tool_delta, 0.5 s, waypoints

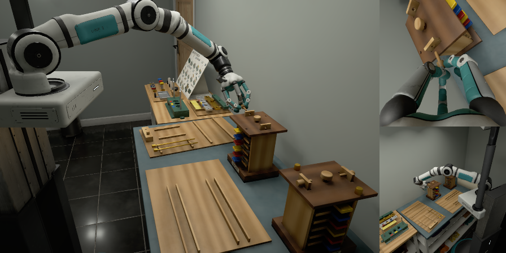R 217 417 1050, 38 72 -59, 2 63 78, 38, tips 0 12 129, 13 -2 143, 20 28 146, -21 28 147, -13 -2 143. Base. Camera 647, 0 44 90, 100 1 0

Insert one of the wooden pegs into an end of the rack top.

R498502511501497502500t500499500i487501492m500500501r500500500l513501492 B500500500
